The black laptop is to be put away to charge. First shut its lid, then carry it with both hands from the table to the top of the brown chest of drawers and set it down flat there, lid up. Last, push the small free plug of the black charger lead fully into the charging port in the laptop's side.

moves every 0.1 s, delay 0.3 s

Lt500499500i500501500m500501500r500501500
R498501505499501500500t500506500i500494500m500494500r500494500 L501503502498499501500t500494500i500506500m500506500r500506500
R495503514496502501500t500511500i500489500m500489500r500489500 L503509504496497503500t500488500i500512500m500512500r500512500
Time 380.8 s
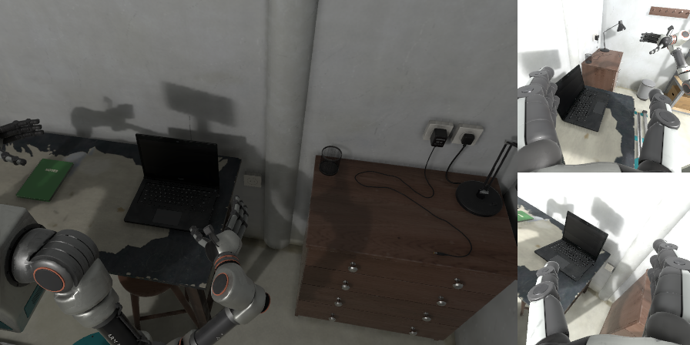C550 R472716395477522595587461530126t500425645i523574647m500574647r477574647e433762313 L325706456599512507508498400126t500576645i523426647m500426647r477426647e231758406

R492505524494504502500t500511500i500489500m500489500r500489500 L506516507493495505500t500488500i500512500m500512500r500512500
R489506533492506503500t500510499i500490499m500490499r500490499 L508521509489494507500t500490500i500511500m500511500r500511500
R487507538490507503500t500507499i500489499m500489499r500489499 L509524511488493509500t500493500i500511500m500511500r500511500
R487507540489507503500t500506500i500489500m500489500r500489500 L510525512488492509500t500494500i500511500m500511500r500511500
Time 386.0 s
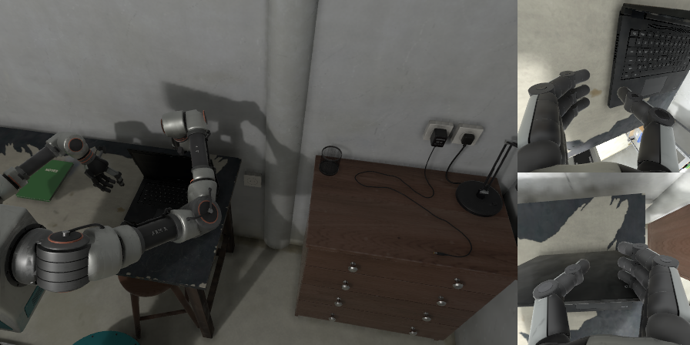C550 R435763500507593536599499483039t500471645i523528646m500528646r477528646e457727403 L357796488542591493589458484039t500529645i523472646m500472646r477472646e274749433

R494518465501500500500
R494522467501500500500
R494525469
R495528471501500500500
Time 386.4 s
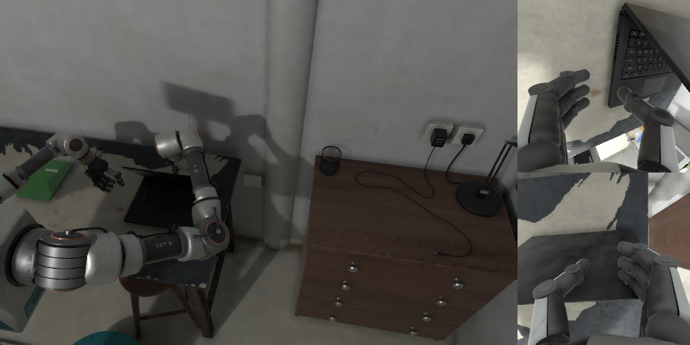C550 R432769483507592538599500483039t500471645i523528646m500528646r477528647e463733389 L357796488542591493589458485039t500529645i523472646m500472646r477472646e274749433

R495531474
R496533477501500500500
R497534480e499511478
R497531485
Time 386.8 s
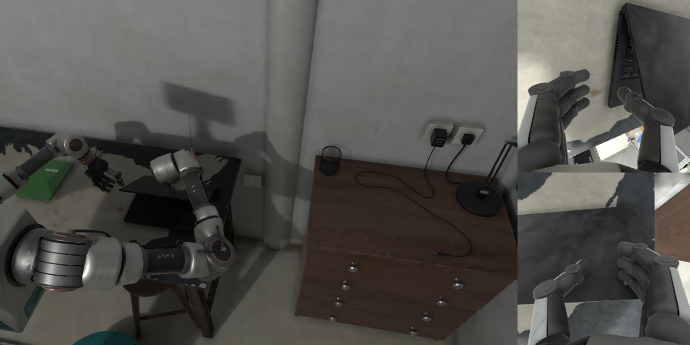C550 R430781469507592539599500483039t500471645i523528646m500528646r477528647e467737376 L357796488542591493589458484039t500529645i523472646m500472646r477472646e274749433

R498527490501500500500
R499523493
R499519495
R499515496
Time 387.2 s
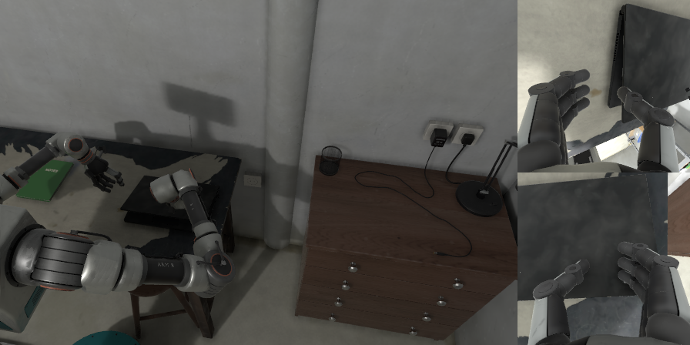C550 R428795462507591540599500483039t500471645i523528646m500528646r477528647e467741367 L357795488542591493589458484039t500529645i523472646m500472646r477472646e274749433

R500511498501500500500
R500509498
R500508498
R500506499
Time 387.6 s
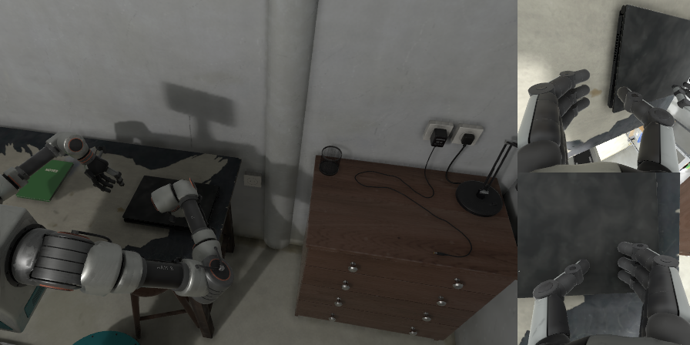C550 R428803460507591541599500483039t500471645i523528646m500528646r477528647e466743364 L357796488542591493589458484039t500529645i523472646m500472646r477472646e274749433

R500504500
hold
hold
R504494499 L505501500
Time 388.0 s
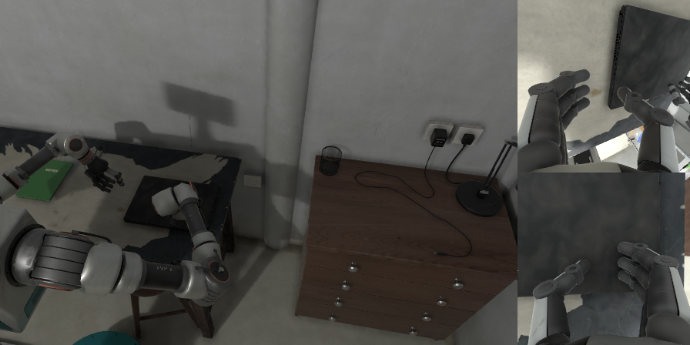C550 R428805459507591542599500483039t500471645i523528646m500528646r477528646e466744363 L357795488542591493589458484039t500529645i523472646m500472646r477472646e274749433

R509486499499500501500r500500501 L509503499
R517484503497499505500 L512504498
R522487507494499509500 L515505497
R524493510492498512500 L517506496
R523499512491497513500 L517507497
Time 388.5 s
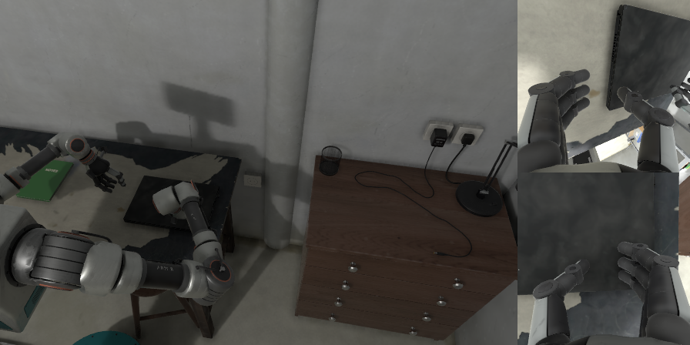C550 R430802459507591541599500483039t500471645i523528646m500528646r477528647e468742363 L359796487542591493589458484039t500529645i523472646m500472646r477472646e275749433

R523501512491498513500 L516507497
R522502512491498513500 L515507497
R522502512491497513500 L512511498
R522502512491497513500 L509515498
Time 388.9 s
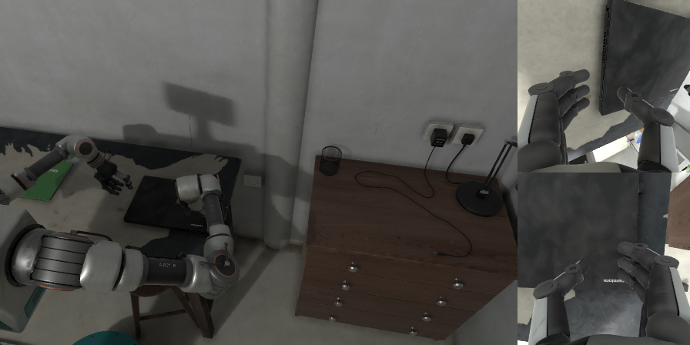C550 R439799463491595530598514485039t500471645i523528646m500528646r477528647e471738366 L366799486541591493589458485039t500529645i523472646m500472646r477472646e281748433

R522503512491498513500 L505517499
R520505511492498512500 L504517499e509502495
R510514507495499507500 L505513499
R500523503498500502500 L507508499
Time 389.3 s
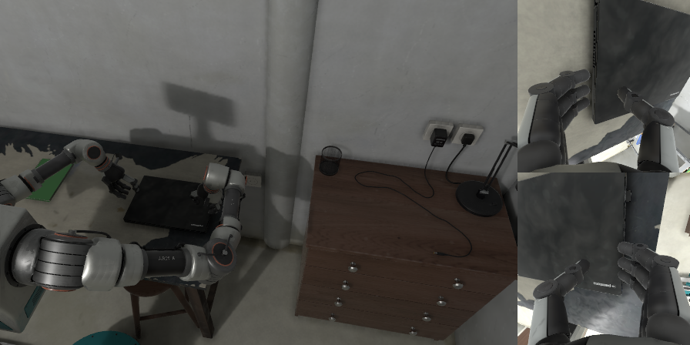C550 R449800468470594516594532486039t500471645i523528646m500528646r477528647e468737376 L372804485542591493589458484039t500529645i523472646m500472646r477472646e286747433

R495521502 L507505499
R492515502 L506502499
R491509501 L505500499
R492504501 L503500499
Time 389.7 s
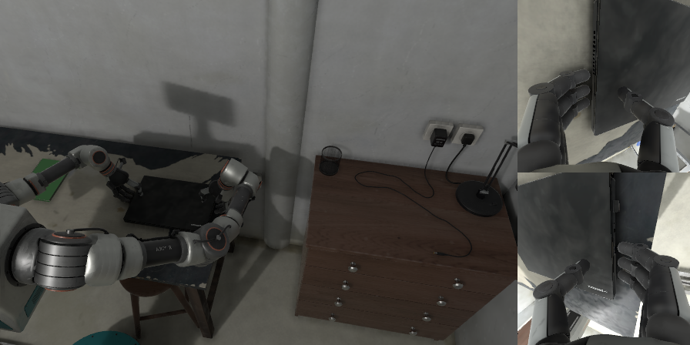C550 R453806471458590507589543485039t500471645i523528646m500528646r477528647e462736386 L374809484542591492589458484039t500529645i523472646m500472646r477472646e290747431

R495501501500500500500
L502500500
hold
Rr500499499
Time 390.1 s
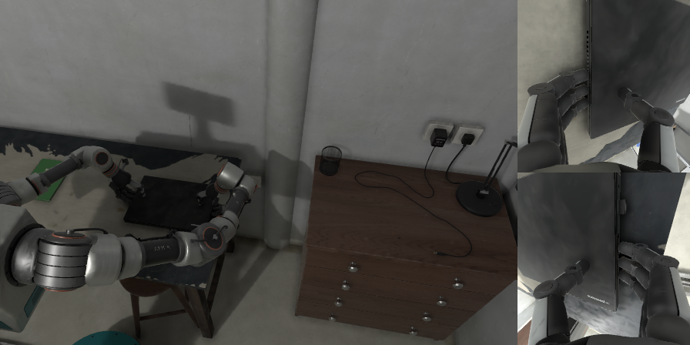C550 R449810472459591507589542484040t500471645i523528647m500528647r477528647e460738387 L376810484541591493589458484040t500529645i523472646m500472646r477472646e291747432

R498500500r500498499
R496500500i500498500m500498500 L504501499
R494501501 L507501499i500502500m500502500r500502500
R492501502 L508500498
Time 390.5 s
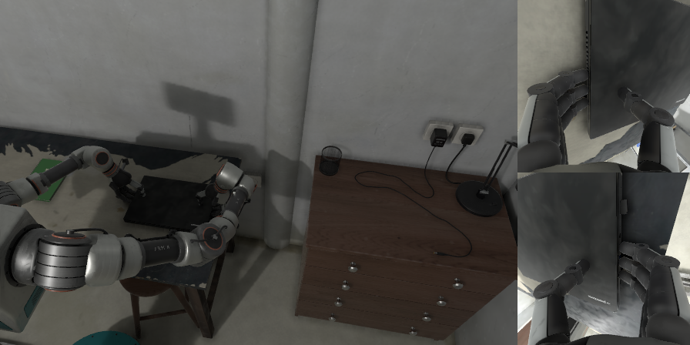C550 R449810472459591507589542484041t500471645i523529647m500529647r477529647e460738388 L376810484541591493589458484040t500529645i523471646m500471646r477471646e292747432

R491501502i500496500m500496500r500496500 L509500498
R491501502i500494499m500494499r500494499 L509501498i500506500m500506500r500506500
R491502502i500492499m500492499r500492499 L509501498r500508500
R490501502i500490499m500490499r500490499 L510500498i500509500m500509500r500509500
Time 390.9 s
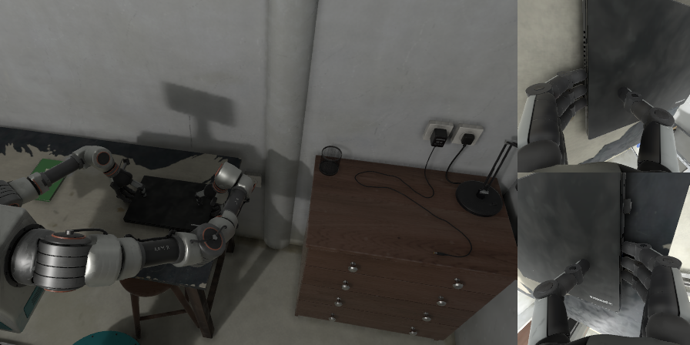C550 R448810472459591508590541484044t500471645i523533647m500532647r477533647e460738387 L377810484540591493590459485043t500529645i523468647m500468647r477468647e293746432

R490499502i500489499m500489499r500489499 L510499498i500511499m500511499r500511499
R490495502i500487499m500487498r500487499 L511495498i500512499m500513499r500513499
R489491502i500485498m500485498r500485498 L511490498i500514498m500514498r500515498
R489482503i500483497m500483497r500483497 L510482498i500516498m500516498r500516498
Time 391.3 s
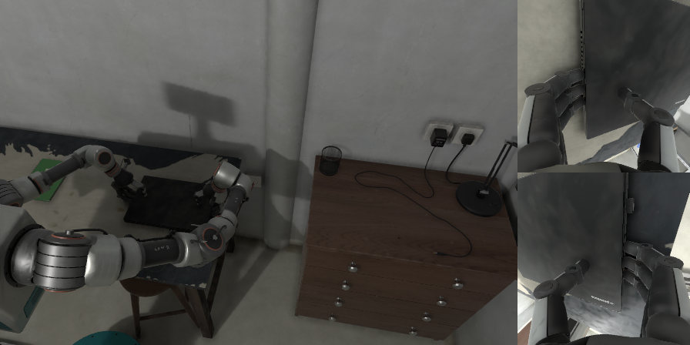C550 R448809472460591507590540484046t500471645i523535647m500535647r477535647e460738387 L378809484539592493590460485046t500529645i523465648m500465648r477465648e294745432

R488472504i500481496m500481496r500481496 L509472498i500518497m500518497r500519497
R487464504i500479496m500480496r500479496 L509462497i500519496m500520496r500521496
R486461504i500478495m500478495r500478495 L508458497i500521495m500522495r500522495
R485460506i500477495m500477495r500477495 L508457499i500522495m500523495r500524495
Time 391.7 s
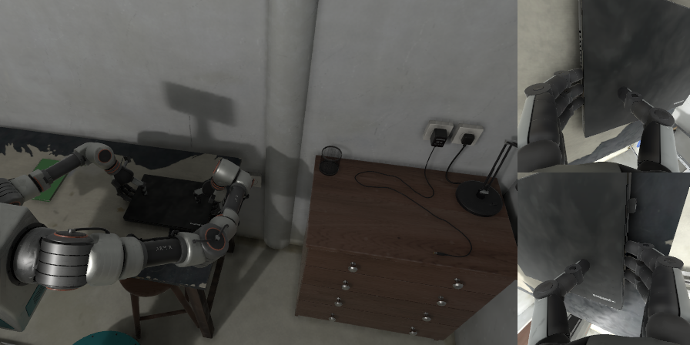C550 R447805472460592507590540484048t500471645i523536648m500536648r477536648e462738386 L378806485539592493591460485047t500529645i523464648m500464648r477463648e293745433

R483461508i500476494m500476494r500475494 L506458502i500523494m500524494r500525494
R480461511i500475494m500475494r500475494 L504459505i500524494m500525494r500526493
R478463512i500474493m500474493r500474494 L501461506i500525494m500526493r500527493
R478467512i500473493m500474493r500473493 L500464505i500525494m500526493r500527493
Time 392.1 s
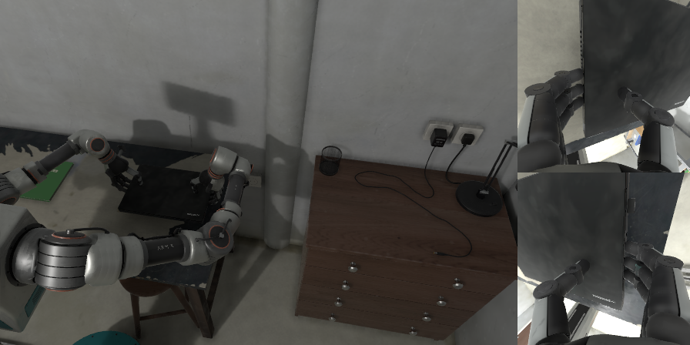C550 R446790473461592507590540483047t500471645i523535648m500535648r477535647e465733386 L377790486539592493591461485046t500529645i523465648m500465648r477464648e290743436

R479472511i500473493m500473493r500473493 L502470504i500525494m500526493r500527493
R481478509i500474493m500474493r500473493 L504476503i500525493m500526493r500527492
R483484507i500474493m500474493r500474493 L506482500i500525493m500527493r500528492
R484490505r500474493 L510487497i500525493
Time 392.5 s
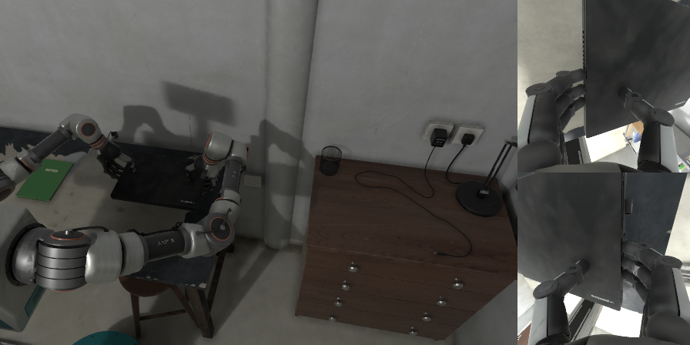C550 R443776477461592507590539483043t500471645i523532647m500532647r477532647e467728389 L372777490539592493591461485043t500529645i523468647m500468647r477467647e286738441

Ri500475492r500475492 Lm500526492r500527492
R486496502m500475492 Li500524493r500527492
Rr500475492 L513494494i500524493m500526492
Ri500475493 Li500524493r500527491
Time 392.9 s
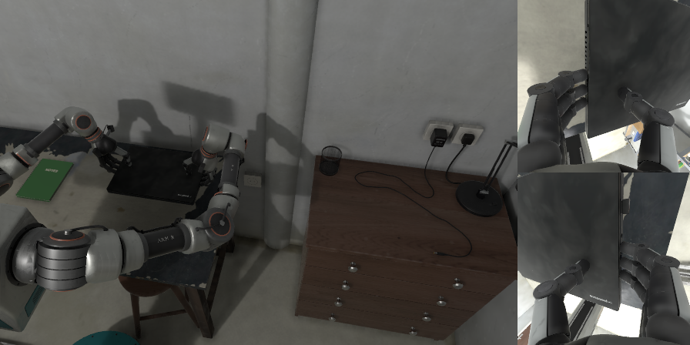C550 R442772479461592507590539483041t500471645i523529647m500529647r477529647e466726392 L370772492539592493591461485041t500529645i523471646m500470647r477470647e285736443

Li500524493r500527491
Rm500476493 Lr500527491
Rr500475493 Lm500525492 B500497500
B500492500
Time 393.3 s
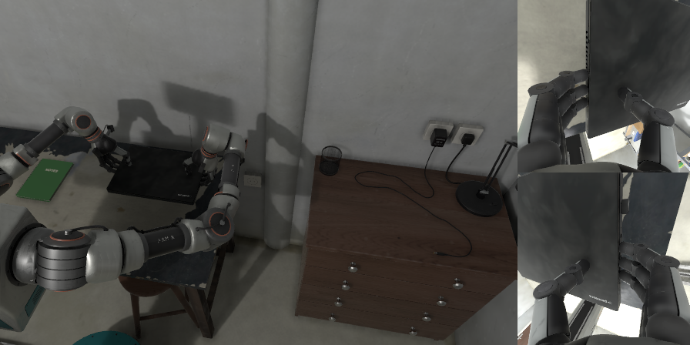C550 R442772479461592507590539483040t500471645i523528646m500528646r477528646e466726392 L370772492539592493591461485040t500529645i523472646m500471646r477471646e284735443

Rm500476493 B500485500
Lr500527491 B500479500
R487497502 Lm500525493r500527492 B500474500
Rr500476493 B500469499
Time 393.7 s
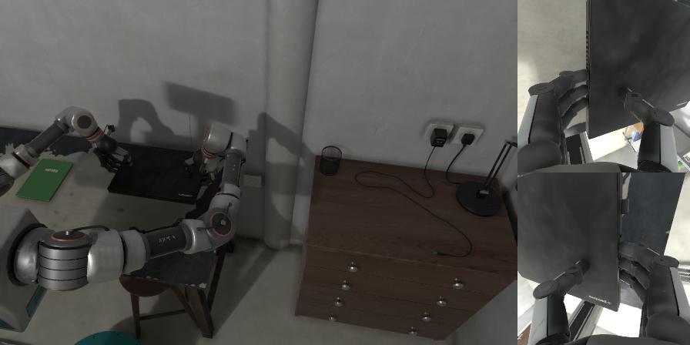C550 R444772479461592507590539483039t500471645i523528646m500528646r477528646e468726392 L371772492539592493591461485039t500529645i523472646m500472646r477471646e286735443

B500463499
Lr500527492 B500458500
Rm500477494 B500454500
B500449499
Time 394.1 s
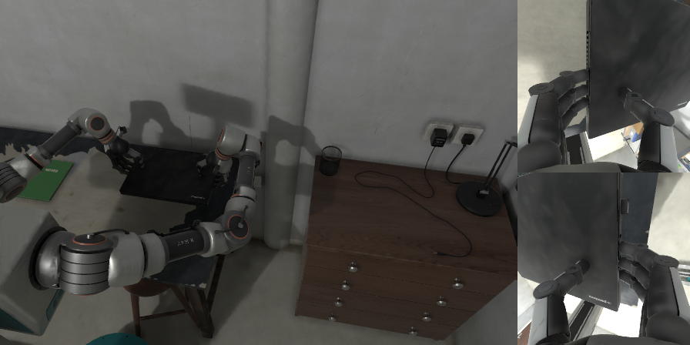C550 R456772476461592507590539483039t500471645i523528646m500528646r477528646e479726390 L384772490539592493591461485039t500529645i523472646m500472646r477472646e297735441

B500445499
Lr500527492 B500442500
Rr500476493 Li500522494 B500439500
B500435499
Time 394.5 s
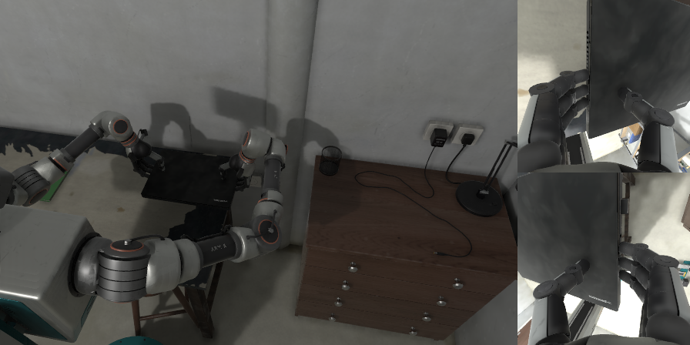C550 R478772473461592507590539483040t500471645i523528646m500528647r477528646e499726386 L405772486539592493591461485039t500529645i523473646m500472646r477472646e317735438

Ri500476494 B501433499
B501431500
B500429500
Ri500476493r500476493 B500428499
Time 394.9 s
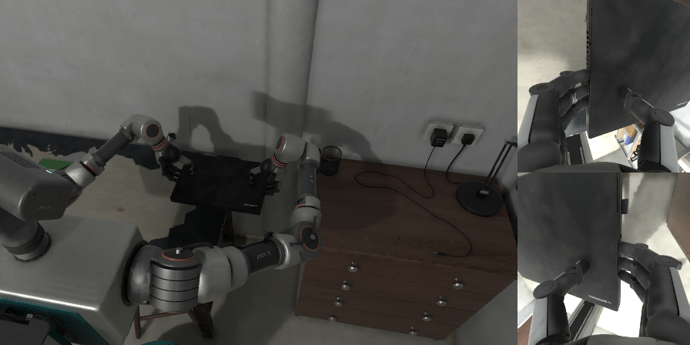C550 R505772467461592507590539483040t500471645i523528646m500528647r477528646e526726381 L433772481539592493591461485039t500529645i523473646m500472646r477472647e344735433

Li500521494 B500428499
Lm500524493 B500428499
B501429499
B501430499
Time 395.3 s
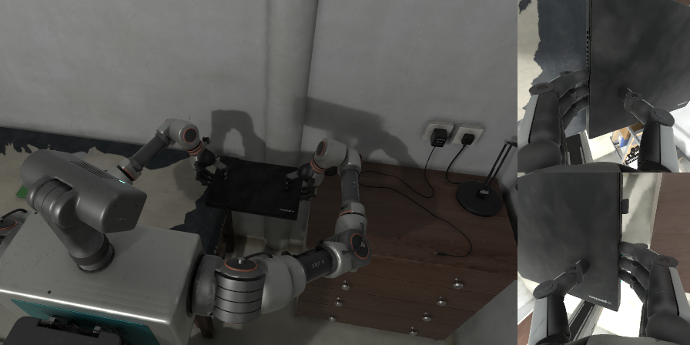C550 R537772462461592507590539483040t500471645i523528647m500528647r477528647e557726375 L465772476538592493591461485039t500529645i523473646m500472646r477472647e375735428

B500431500
Ri500476492 B501433500
B501435499
Rm500476493 B500438499
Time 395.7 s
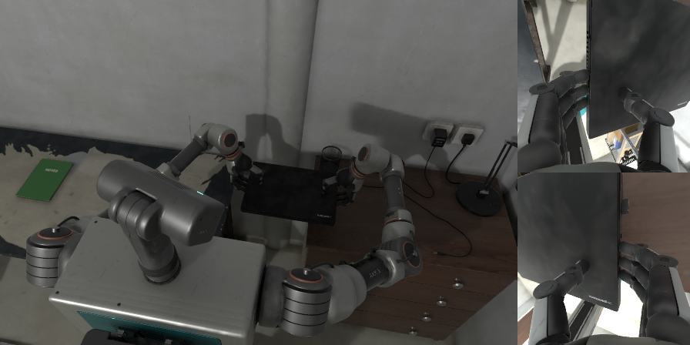C550 R569772456461592507590539482040t500471645i523528647m500528647r477528647e589726369 L496772470538592493591461484039t500529645i523473646m500472646r477472647e407735422

Li500520494 B500441500
B501445500
Lm500523493 B501449499
Rm500477493 Lr500527491 B500453499
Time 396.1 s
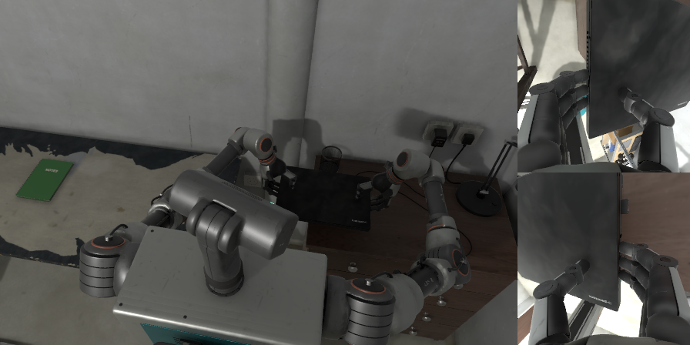C550 R597772451461592507590539482040t500471645i523528647m500528647r477528647e617726364 L525772465538592493591461484039t500529645i523473646m500472646r477472647e436735417

B500457500
B501463500
Rr500477493 B501468500
B500474500
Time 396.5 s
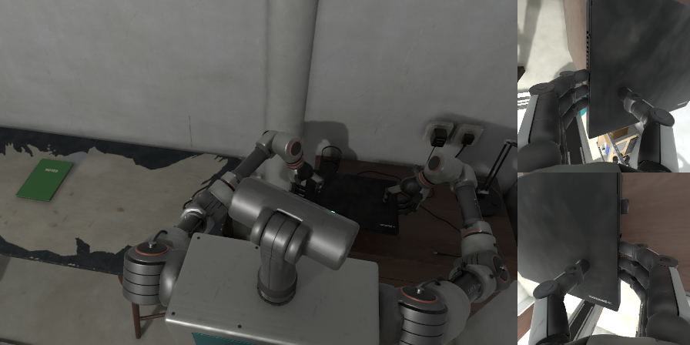C550 R619772447461592507590539482040t500471645i523528647m500528647r477528647e640726360 L547772461538592493591461484039t500529645i523472646m500472646r477472647e459735413

Ri500477492 B500479500
Li500519494 B500485499
Rm500477492 B500491500
hold
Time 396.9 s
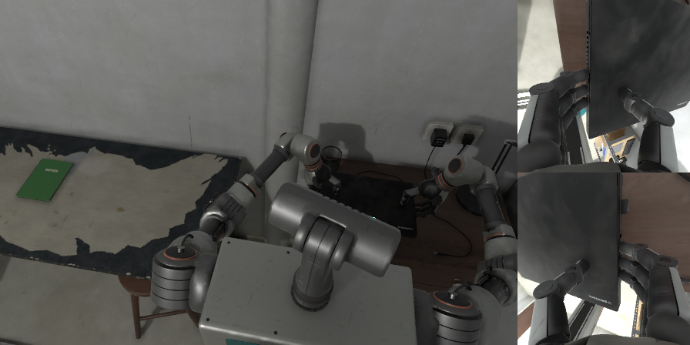C550 R633772445461592507590540482040t500471645i523528647m500528647r477528647e655726358 L560772459538592493591461484039t500529645i523472646m500472646r477472647e473735411

hold
Li500519495
Rm500477493
hold
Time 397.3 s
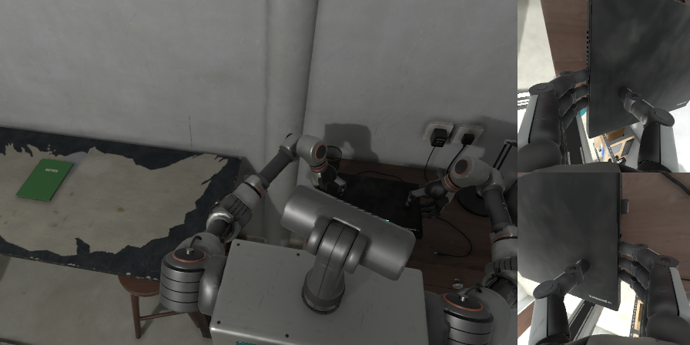C550 R636772444461592507590540482040t500471645i523528646m500528646r477528647e659726357 L564772458538592493591461484039t500529645i523472646m500472646r477472647e478735410

Lm500523494
hold
hold
Li500518495
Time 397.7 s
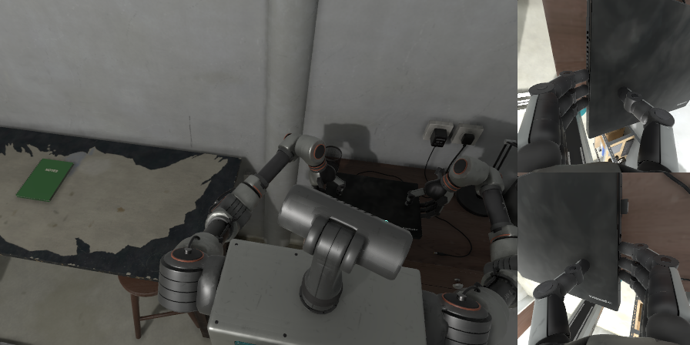C550 R636772444461592507590539482039t500471645i523528646m500528646r477528647e659726357 L563772458538592493591461484039t500529645i523472646m500472646r477472647e478735410

R484501502e496508503 L514499494m500523493e507506498
R485509502m500478493e496516503 L514507494e507514498
R485516503e495523503 L514514493r500527491e507520498
R485521503i500478493e495525503 L514519494e506522497
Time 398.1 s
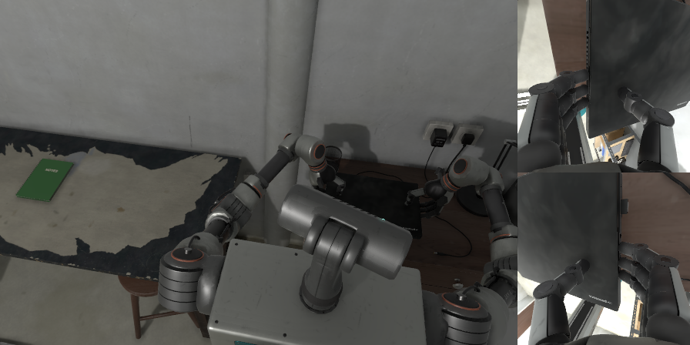C550 R636772444461592507590539482039t500471645i523528646m500528646r477528646e659726357 L563772458539592493591461484039t500529645i523472646m500472647r477472647e478735410

R484522503m500478494e495525502 L514519494e507522497
R484518502e496524502 L514516494e507521498
R484515502e496524503 L514513494e507521498
R484516502e496524503 L514513494e506521498
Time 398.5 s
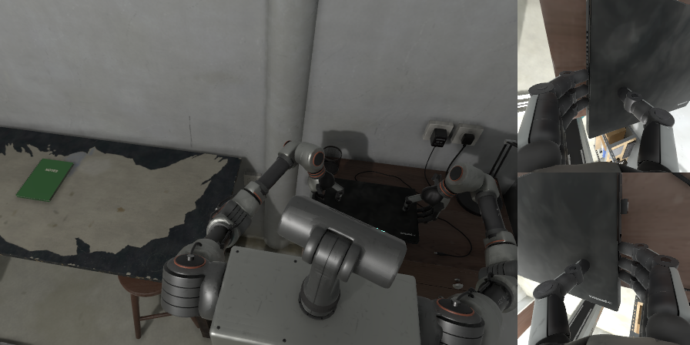C550 R636782444461592507590539482039t500471645i523528646m500528646r477528646e659734357 L563782458538592492591461484039t500529645i523472646m500472647r477472647e478743410

R485513503e497523503 L514510494e506520499
R485505503e497517503 L514503494e507514500
hold
Ri500478494
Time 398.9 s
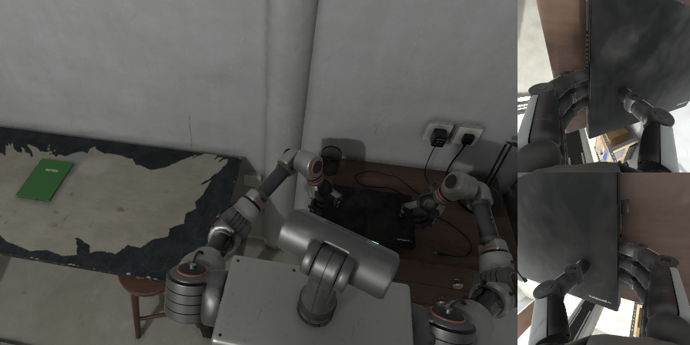C550 R636791444461592507590539482040t500471645i523528646m500528646r477528646e659743357 L563791458538592493591461484039t500529645i523472646m500472647r477472647e478752410

hold
Lm500522493
hold
Li500518496
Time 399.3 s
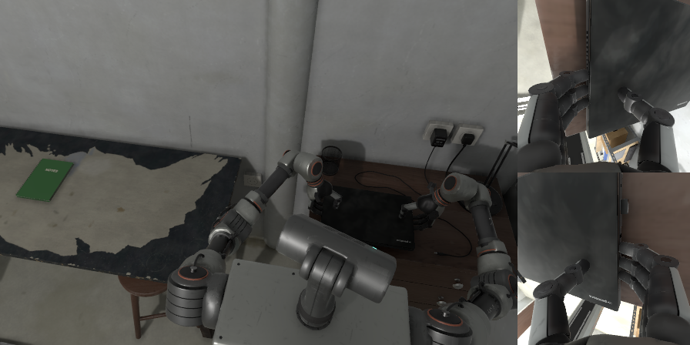C550 R636792444461592507590539482040t500471645i523528646m500528646r477528646e659746357 L563792458538592493591461484039t500529645i523472646m500472647r477472647e478756410

R484498502 L514495494
R484500502 L514498494
R485502503 L514500494i500518495
R485502503 L514500494
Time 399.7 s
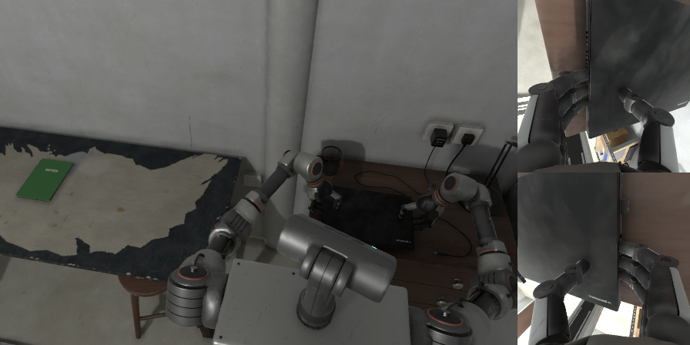C550 R636792444461592507590539482040t500471645i523528646m500528646r477528646e659746357 L563793458538592493591461484039t500529645i523472647m500472647r477472647e478756410

R485502502 L514499494
R484502502 L514499493
R484502503 L514499494
R485501503 L514500494r500527490
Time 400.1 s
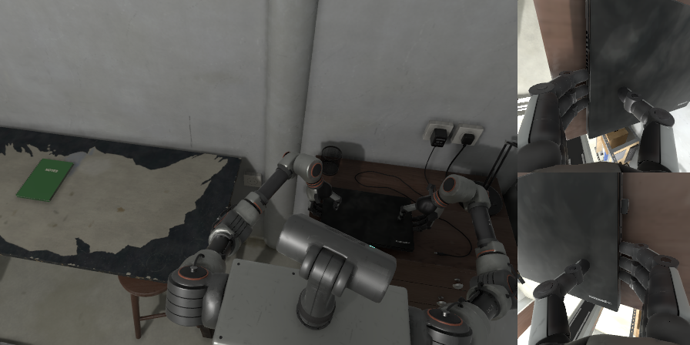C550 R636794444461592507590539482040t500471645i523528647m500528647r477528646e659747357 L563795458538592492591461484039t500529645i523472647m500472647r477472647e478756410

R485501503 L514500494
R484502503 L514499494
R484502503 L514499494m500522493r500526491
R484502503 L514501494
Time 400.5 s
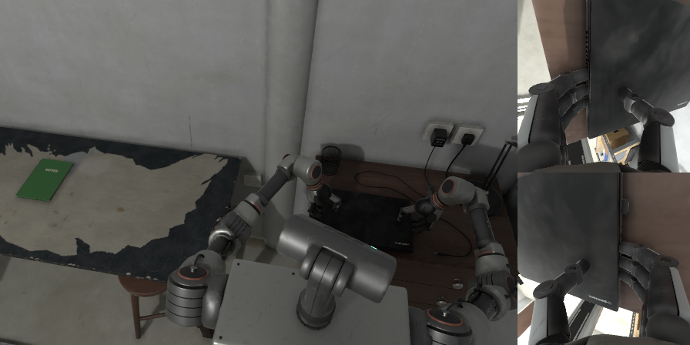C550 R636797444461592507590539482040t500471645i523528647m500528647r477528646e658748356 L563797458538592492591461484039t500529645i523472647m500472647r477472646e478757409

R484504503 L514503494i500516496
R484506503r500478493 L515505494m500520494r500524492
R500500500500500500500 L500500500500500500500r500523493
Rr500479494 Li500513497m500518495
